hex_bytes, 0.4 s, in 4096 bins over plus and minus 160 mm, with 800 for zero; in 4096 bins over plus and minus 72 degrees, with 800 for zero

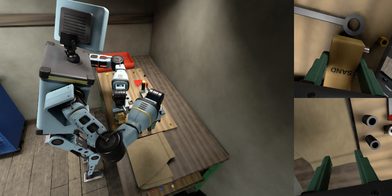R 84 700 557, 1 100 0, -34 0 94, 41. L -114 850 721, 0 100 -1, -93 0 -36, 49. Base. Camera 903, 6 67 74, 100 -9 0

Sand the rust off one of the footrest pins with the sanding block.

8008008008008008009FF7BD7FD7FF800800800A52800800800
